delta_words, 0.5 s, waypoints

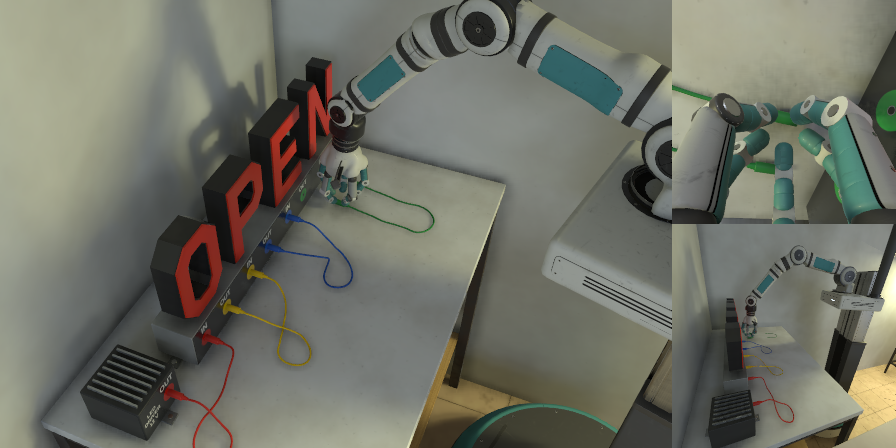R 13 1081 1214, -6 100 4, -42 -6 91, 29, tips 0 -23 146, 21 -7 147, 13 18 147, -13 18 147, -21 -7 146. Base. Camera 1117, 0 70 72, 100 0 0

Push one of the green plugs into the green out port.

R left 2 down 19 away 1 tipaway 0 open 1t500500500i500500500m500500500r500500500l499500500 B500500500
